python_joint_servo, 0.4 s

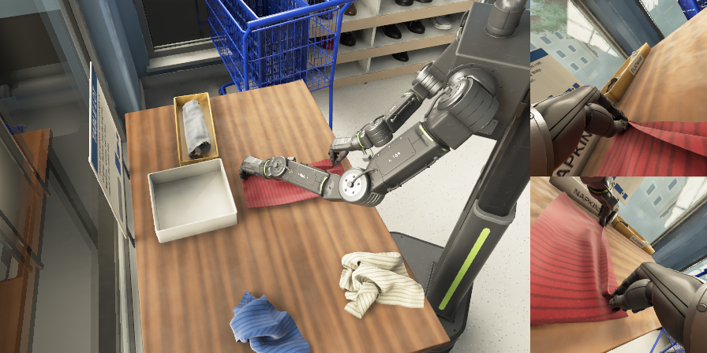R joints 19 18 -75 99 -22 -72 77, 397 21 821, 17 2 -98, 98 8 17, 0, tips 12 33 106, 15 44 106, 3 40 107, -11 38 102, -23 39 92. L joints 32 24 -50 57 -9 -14 56, 649 189 821, 40 -8 -91, -90 16 -41, 0, tips 13 -35 104, 17 -41 105, 1 -40 107, -11 -38 103, -24 -40 92. Torso joints 841. Base. Camera 128 1064 1906, 31 -60 -74, -90 -43 -3
right.servo_j([0.340, 0.312, -1.314, 1.728, -0.390, -1.260, 1.352])
right.gripper.move(0.000)
right.move_thumb(0.012, 0.033, 0.106)
right.move_index(0.015, 0.044, 0.106)
right.move_middle(0.003, 0.040, 0.107)
right.move_ring(-0.011, 0.038, 0.102)
right.move_little(-0.023, 0.039, 0.092)
left.servo_j([0.562, 0.418, -0.866, 0.995, -0.152, -0.244, 0.985])
left.gripper.move(0.000)
left.move_thumb(0.013, -0.035, 0.104)
left.move_index(0.017, -0.041, 0.105)
left.move_middle(0.001, -0.040, 0.107)
left.move_ring(-0.011, -0.038, 0.103)
left.move_little(-0.024, -0.040, 0.092)
torso.move(0.841)
base.move(0.000, 0.000, 0.000)

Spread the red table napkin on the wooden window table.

right.servo_j([0.344, 0.336, -1.304, 1.744, -0.376, -1.251, 1.344])
right.move_thumb(0.015, 0.058, 0.096)
right.move_index(0.017, 0.029, 0.100)
right.move_middle(0.004, 0.033, 0.103)
left.servo_j([0.572, 0.406, -0.868, 0.983, -0.151, -0.248, 0.982])
left.move_thumb(0.015, -0.052, 0.096)
left.move_index(0.016, -0.031, 0.100)
left.move_middle(0.004, -0.032, 0.102)
left.move_ring(-0.011, -0.038, 0.102)
left.move_little(-0.023, -0.040, 0.092)
